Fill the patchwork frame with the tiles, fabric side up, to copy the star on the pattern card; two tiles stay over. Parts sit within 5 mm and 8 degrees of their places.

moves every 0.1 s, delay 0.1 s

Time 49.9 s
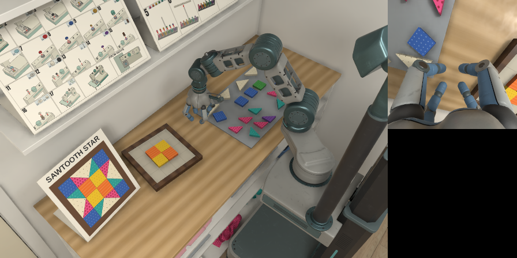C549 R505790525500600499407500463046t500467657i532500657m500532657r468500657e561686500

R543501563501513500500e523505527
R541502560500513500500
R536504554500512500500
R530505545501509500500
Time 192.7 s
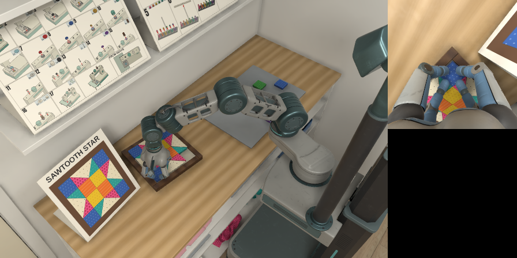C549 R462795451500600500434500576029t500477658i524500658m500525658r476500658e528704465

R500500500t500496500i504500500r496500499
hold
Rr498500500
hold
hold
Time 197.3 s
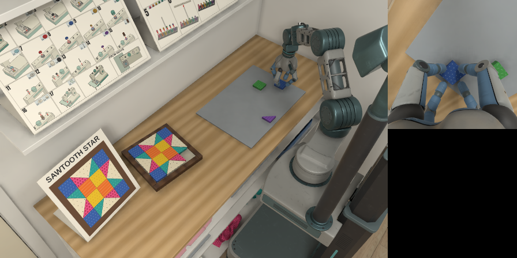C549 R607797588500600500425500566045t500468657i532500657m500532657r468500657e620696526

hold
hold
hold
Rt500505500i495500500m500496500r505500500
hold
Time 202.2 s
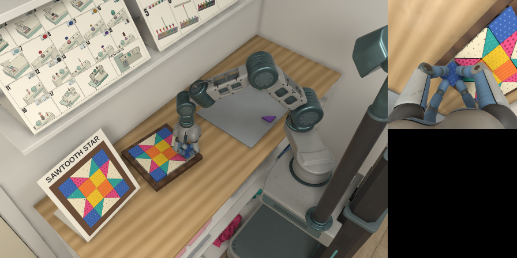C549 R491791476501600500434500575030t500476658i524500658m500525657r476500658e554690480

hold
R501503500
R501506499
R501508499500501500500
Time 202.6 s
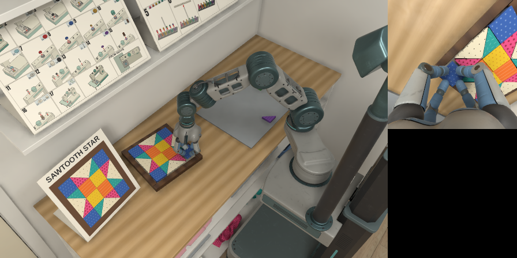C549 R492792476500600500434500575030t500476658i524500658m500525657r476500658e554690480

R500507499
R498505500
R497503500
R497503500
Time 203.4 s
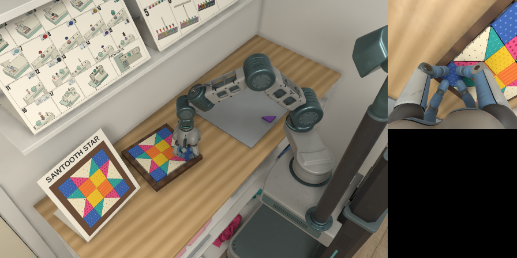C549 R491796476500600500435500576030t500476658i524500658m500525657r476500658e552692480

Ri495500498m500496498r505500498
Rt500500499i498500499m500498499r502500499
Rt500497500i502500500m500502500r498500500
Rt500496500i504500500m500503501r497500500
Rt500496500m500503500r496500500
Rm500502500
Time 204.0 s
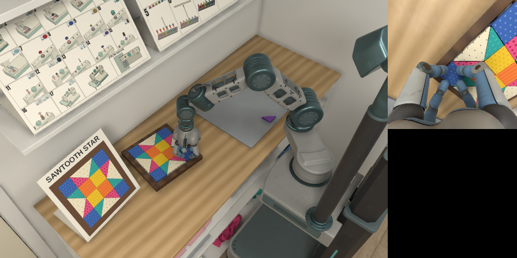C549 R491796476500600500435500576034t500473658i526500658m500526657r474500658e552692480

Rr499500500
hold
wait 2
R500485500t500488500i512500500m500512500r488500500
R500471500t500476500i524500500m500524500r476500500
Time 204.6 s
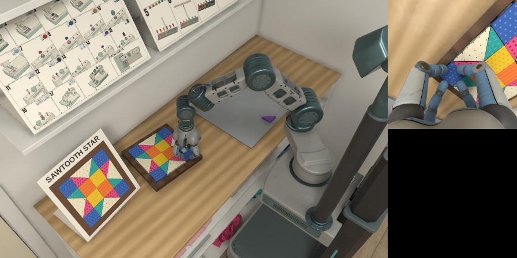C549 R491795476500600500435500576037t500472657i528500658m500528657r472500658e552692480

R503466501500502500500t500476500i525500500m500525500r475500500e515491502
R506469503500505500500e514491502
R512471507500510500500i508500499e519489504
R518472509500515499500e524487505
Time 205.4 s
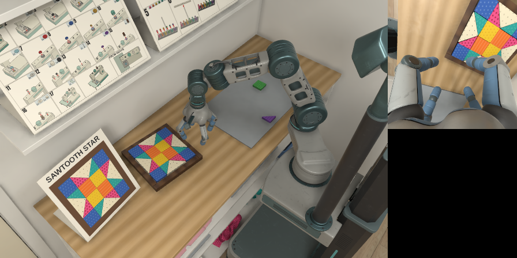C549 R503769482500600500465500594089t500446657i554500657m500554657r446500658e570681483

R515473507500513500500
R508476504500507499500
R503485502
hold
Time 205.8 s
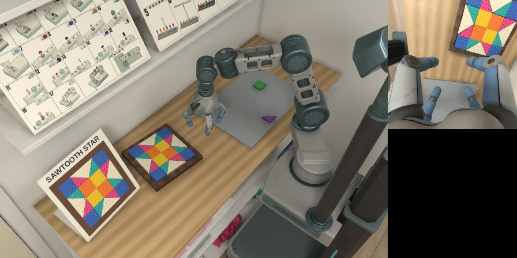C549 R508758485499600500481500598089t500446657i554500657m500554657r446500658e579677484

hold
hold
hold
hold
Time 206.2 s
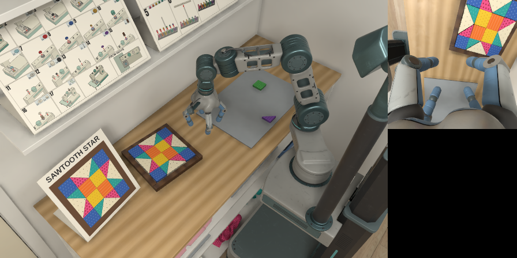C549 R509758485500600500480500598089t500446657i554500657m500554657r446500658e579677484

hold
hold
hold
hold
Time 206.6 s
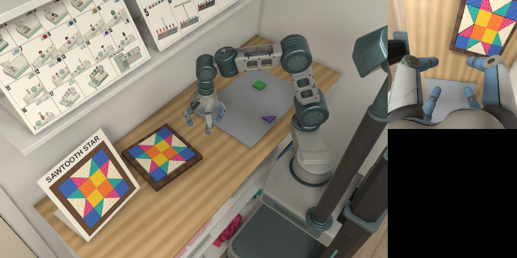C549 R509758485500600500480500598089t500446657i554500657m500554657r446500658e579677484

hold
hold
hold
hold
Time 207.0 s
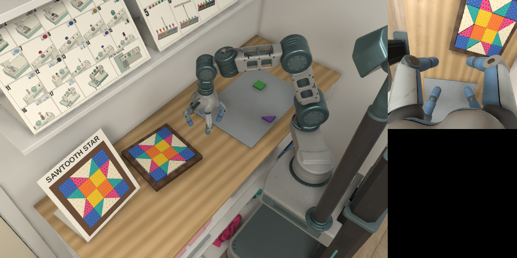C549 R508758485500600500480500598089t500446657i554500657m500554657r446500658e579677484

done
